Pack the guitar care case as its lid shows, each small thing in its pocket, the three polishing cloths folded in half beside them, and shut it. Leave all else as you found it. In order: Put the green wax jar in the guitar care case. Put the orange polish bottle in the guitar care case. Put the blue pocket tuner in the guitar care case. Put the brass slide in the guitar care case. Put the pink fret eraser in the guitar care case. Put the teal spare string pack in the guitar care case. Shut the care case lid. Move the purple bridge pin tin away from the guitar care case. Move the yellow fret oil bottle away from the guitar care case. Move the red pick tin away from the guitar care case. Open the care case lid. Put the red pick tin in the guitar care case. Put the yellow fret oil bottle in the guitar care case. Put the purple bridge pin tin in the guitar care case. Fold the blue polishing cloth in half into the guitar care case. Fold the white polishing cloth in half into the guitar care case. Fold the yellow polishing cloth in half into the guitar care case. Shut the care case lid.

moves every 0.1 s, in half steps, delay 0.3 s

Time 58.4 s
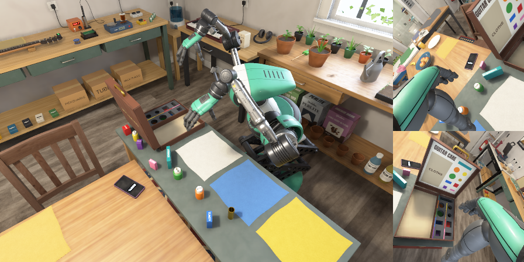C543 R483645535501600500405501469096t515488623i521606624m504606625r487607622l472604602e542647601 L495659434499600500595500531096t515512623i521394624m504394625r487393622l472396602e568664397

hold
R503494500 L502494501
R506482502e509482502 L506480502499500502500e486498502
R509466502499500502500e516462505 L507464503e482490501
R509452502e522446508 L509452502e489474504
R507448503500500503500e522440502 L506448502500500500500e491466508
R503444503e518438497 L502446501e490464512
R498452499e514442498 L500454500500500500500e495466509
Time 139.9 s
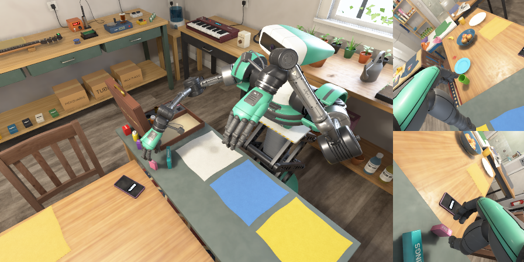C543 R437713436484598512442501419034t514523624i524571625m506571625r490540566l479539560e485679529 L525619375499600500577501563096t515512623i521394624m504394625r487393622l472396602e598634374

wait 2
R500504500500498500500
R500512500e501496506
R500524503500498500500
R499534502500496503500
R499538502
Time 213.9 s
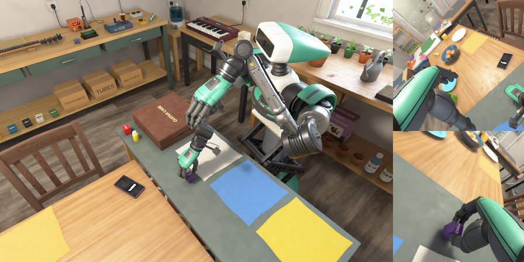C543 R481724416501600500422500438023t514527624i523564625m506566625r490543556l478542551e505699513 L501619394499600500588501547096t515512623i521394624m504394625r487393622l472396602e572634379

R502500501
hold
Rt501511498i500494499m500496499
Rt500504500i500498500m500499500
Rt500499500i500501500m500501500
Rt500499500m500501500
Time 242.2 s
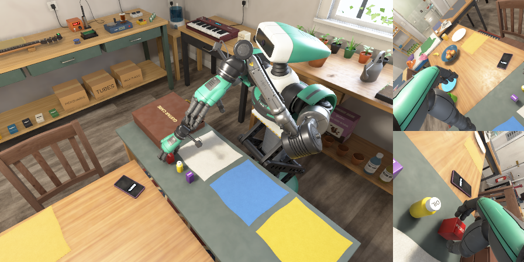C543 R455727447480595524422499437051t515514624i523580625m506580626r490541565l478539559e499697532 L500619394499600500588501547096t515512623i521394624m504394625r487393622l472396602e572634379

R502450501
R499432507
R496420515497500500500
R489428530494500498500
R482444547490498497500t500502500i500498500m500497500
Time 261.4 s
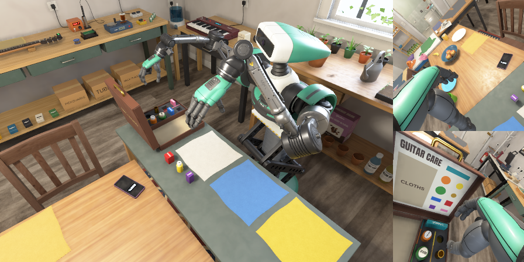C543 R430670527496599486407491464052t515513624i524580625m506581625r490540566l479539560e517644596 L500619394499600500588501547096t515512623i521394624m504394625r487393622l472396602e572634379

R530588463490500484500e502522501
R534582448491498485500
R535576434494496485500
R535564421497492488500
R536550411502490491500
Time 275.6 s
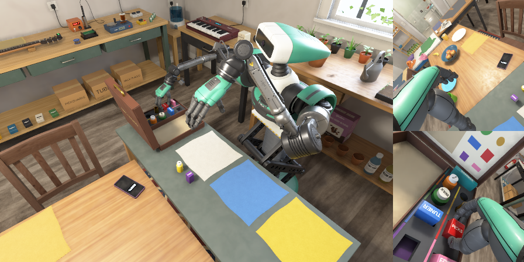C543 R438723547500600500422500438035t515521625i524570626m507570625r490543556l478542551e530668603 L501619394499600500588501547096t515512623i521394624m504394625r487393622l472396602e572634379

R500500500
Rm500502500
hold
hold
hold
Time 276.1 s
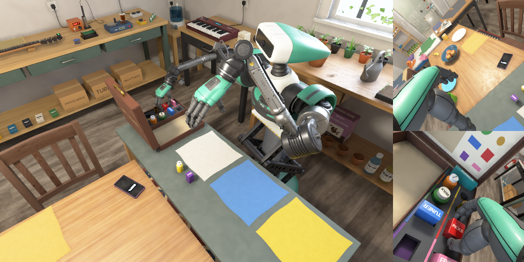C543 R438724548500600500422500438041t515518625i524574626m507574625r490543556l478542551e530668603 L501619394499600500588501547096t515512623i521394624m504394625r487393622l472396602e572634379

Rm501501500
Re501508498
Re504524495
Re503536493
Re506546489
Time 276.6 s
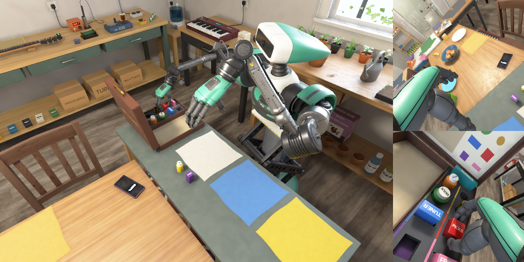C543 R438724548500600500421500438041t515518625i524574626m507574625r490543556l478542551e530669603 L501619394499600500588501547096t515512623i521394624m504394625r487393622l472396602e572634379

Re506548487
Rm499500500e504548483
R502500501e503552480
Re503556474
Rm500499500e502558468
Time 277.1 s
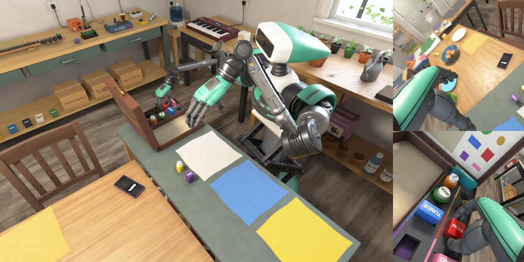C543 R438723547500600500422500438042t515518625i524574626m507575625r490543556l478542551e532680600 L500619394499600500588501547096t515512623i521394624m504394625r487393622l472396602e572634379

R500498500e499550469
R501492498e497528482
R501480498
R501462498
R503446497t500501500i500501500r500499502l500499502
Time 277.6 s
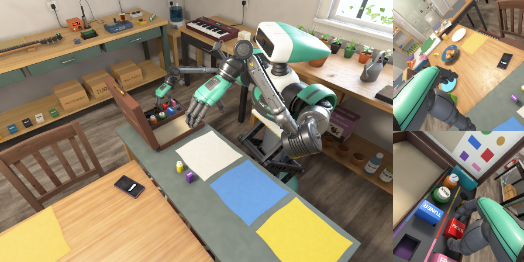C543 R438723548500600500422500438041t515518625i524574626m507574625r490543556l478542551e532692594 L500619394499600500588501547096t515512623i521394624m504394625r487393622l472396602e572634379

R504434488r500498506l501498505
R510432475r500499505l500499504
R518448455t500501500r500499503
R523466436r500500502l500500502
R529480423500498500500r500500502
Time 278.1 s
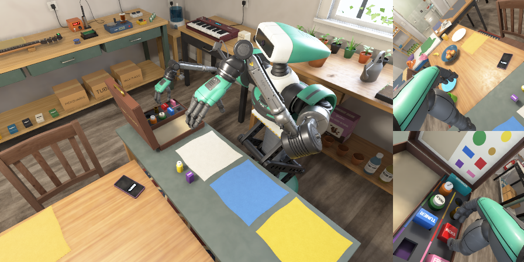C543 R439710545499600500422500438041t515518625i524574626m507574625r490541560l479540554e529689594 L501619394499600500588501547096t515512623i521394624m504394625r487393622l472396602e572634379

R532488415r500500502
R534494409498498499500r500500502l500500502
R535496408498496499500r500500502
R535494408r500500502
R535494408l501500501
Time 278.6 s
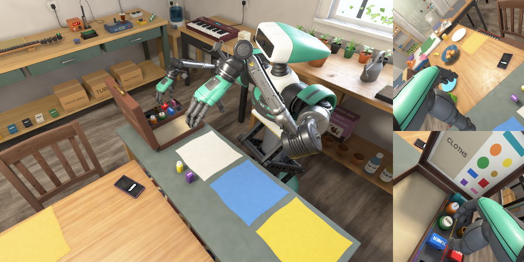C543 R446704526500600501422500437040t515519625i524575626m507574625r490541563l478540557e523684594 L500619394499600500588501547096t515512623i521394624m504394625r487393622l472396602e572634379

R535496408497498500500r500499501
R534496407497496500500r500499501e457534445
R534496407l500499501e455544431
R535494408500498500500e458540425
R535494408500498500500
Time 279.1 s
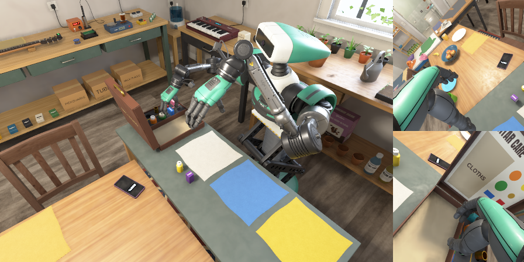C543 R456703502500600500424500435040t515519625i524575626m507574625r490540565l479540559e512683586 L501619394499600500588501547096t515512623i521394624m504394625r487393622l472396602e572634379

R531496407
R527500406498498499500
R521500407498496499500
R514502406499496502500
R511504404
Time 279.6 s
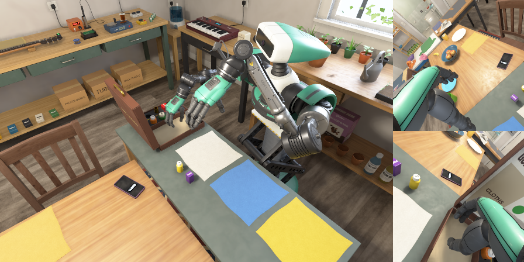C543 R465702477500600501425501434040t515519625i524575626m507574625r490540566l479539560e501692563 L501619394499600500588501547096t515512623i521394624m504394625r487393622l472396602e572634379

R506506403500498500500
R504508406500496500500
R501514409
R502522417
R503526436
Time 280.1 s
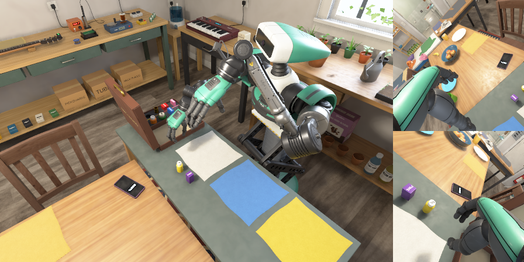C543 R468703451501600501427501432040t515519625i524575626m507574625r490540566l479539560e497694539 L501619394499600500588501547096t515512623i521394624m504394625r487393622l472396602e572634379

R499528456497498500500
R498522473
R498516486
hold
hold
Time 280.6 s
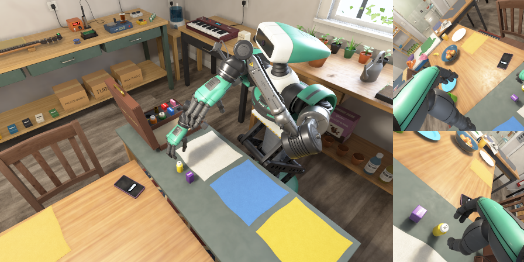C543 R469709433500600501428501430040t515519625i524575626m507574625r490540566l479539560e498694527 L501619394499600500588501547096t515512623i521394624m504394625r487393622l472396602e572634379

hold
hold
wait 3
R502506501
R500514500
R500526500
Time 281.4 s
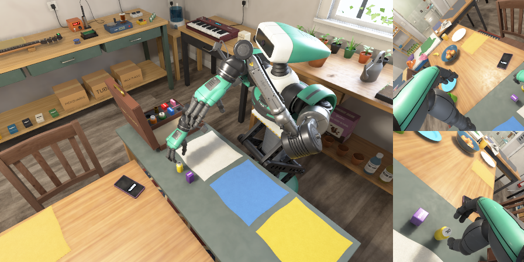C543 R469711432500600500428500430040t515519625i524575626m507574625r490540566l479539560e498695526 L500619394499600500588501547096t515512623i521394624m504394625r487393622l472396602e572634379

R499536502
R499538502
R498534499
R501524498
R500514500
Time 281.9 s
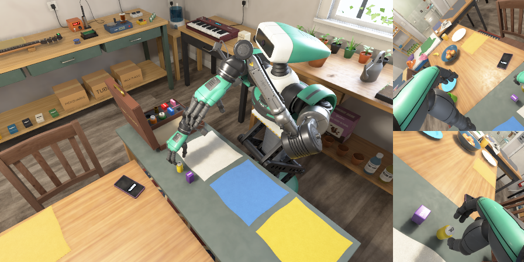C543 R469716432500600500428500430040t515519625i524575626m507574625r490540566l479539560e499697528 L500619394499600500588501547096t515512623i521394624m504394625r487393622l472396602e572634379

hold
hold
hold
Rt500506500i500494500m500495500
hold
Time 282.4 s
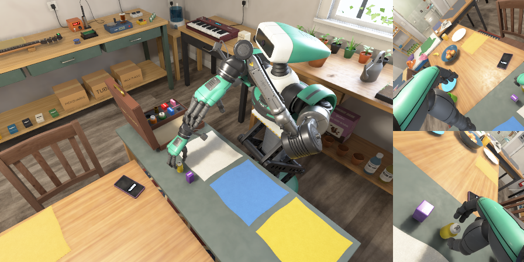C543 R468722432500600500428500430040t515519625i524575626m507574625r490540566l479539560e500699529 L500619394499600500588501547096t515512623i521394624m504394625r487393622l472396602e572634379

Rt500506500i500493500m500495500
Rt500506500i500493500m500495500
Rt500505500i500494500m500495500
Rt500505500i500493500m500495500
Rt500505500i500493500m500495500
Rt499506500i500493500m500495500
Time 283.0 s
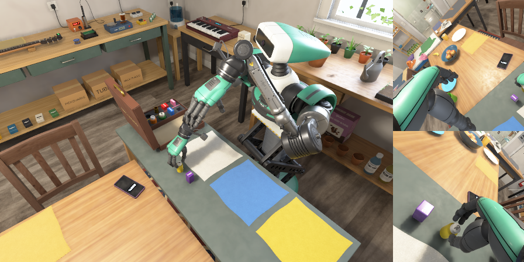C543 R468722432500600500428500430026t515526625i524567626m507568625r490540566l479539560e500699529 L500619394499600500588501547096t515512623i521394624m504394625r487393622l472396602e572634379

Rt500501499i499498499m500495500
Rt500505499i499496499m500499500
Rt501510497i499494498m499498498r500500499l500500499
Rt501514497i499493498m499497498r500500497l501500497
Rt501512497
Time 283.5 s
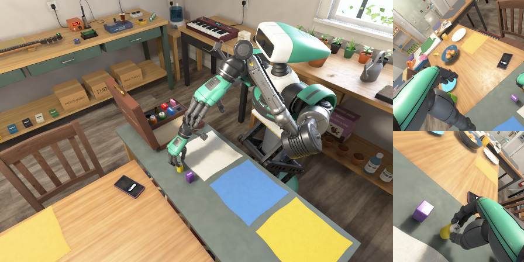C543 R468722432500600500428500430015t515530625i524559626m507561626r490540566l479539560e500699529 L501619394499600500588501547096t515512623i521394624m504394625r487393622l472396602e572634379

Rr500500497l501501497
Rt502511497i498493498r500500497l501501497
Rr500500497
hold
Rt502512496i499492497m500495498r500500497l500500498
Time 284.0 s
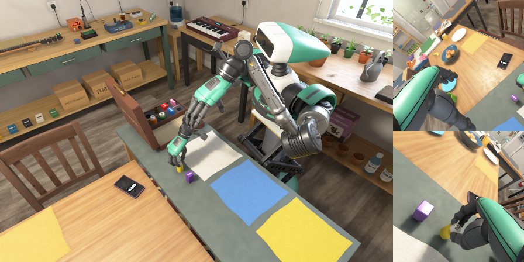C543 R469722432500600500428500430014t514531625i524559626m506561625r490540563l479539557e500699529 L501619394499600500588501547096t515512623i521394624m504394625r487393622l472396602e572634379

Rl500500498
R502496501r500501497l500500498
R502488501l500501498
R503472503
R505456504r499501499
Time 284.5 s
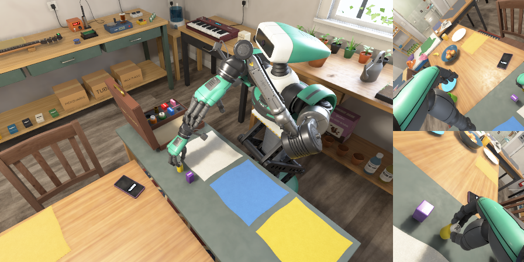C543 R469722432500600500428500430013t515531624i525559626m506561625r491540558l479540553e500699529 L500619394499600500588501547096t515512623i521394624m504394625r487393622l472396602e572634379

R507440508
R507428513r499502499l500501499e481472498
R504428527500498500500
R499440546500496500500
R496458563500494500500t503513497i498492498
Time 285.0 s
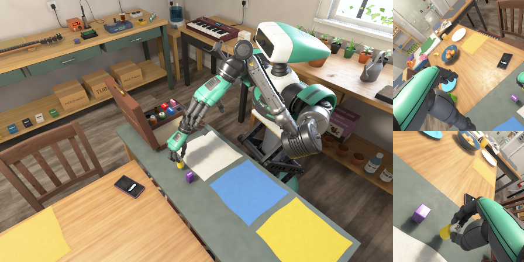C543 R470711433500600500428500430013t515531624i525559626m506561625r490541557l479541551e498695528 L500619394499600500588501547096t515512623i521394624m504394625r487393622l472396602e572634379

R491474578503492500500t503514496i498491497m500495498r500501500
R487484587503490500500t503515496m500494498
R483488589500488500500
R478490588500488500500i497491497
R471492584501488498500
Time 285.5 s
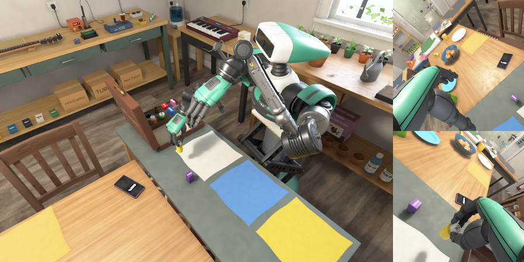C543 R468699448500600500432500427013t515531624i525559626m506561625r490543556l478542551e496692541 L500619394499600500588501547096t515512623i521394624m504394625r487393622l472396602e572634379

R462496582501486498500
R452498579501486498500
R446500577500486500500
R443500575500486500500
R444500573502486501500
